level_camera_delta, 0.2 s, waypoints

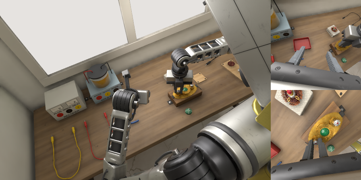R 106 667 518, 0 100 0, 98 0 -17, 15. L -72 563 444, 15 72 68, 98 -1 -20, 66. Base. Camera 737, -12 77 63, 99 16 0

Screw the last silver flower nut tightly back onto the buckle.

R500496500500557500485 L500500500 B500500500
